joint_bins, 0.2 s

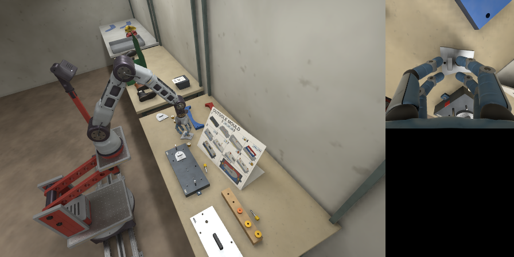R joints 9 34 113 -1 33 37, 795 -86 46, 0 -1 -100, 70 -72 0, 24, tips 18 -20 147, 18 20 147, -18 20 146, -18 -20 147. Torso joints 378. Base. Camera 529 -1062 1035, 23 68 -69, 90 -42 -11

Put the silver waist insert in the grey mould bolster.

128 133 128 128 123 128 48 128 128 128 128 128 128 128 128 128 128 128 128 128 128 128 128
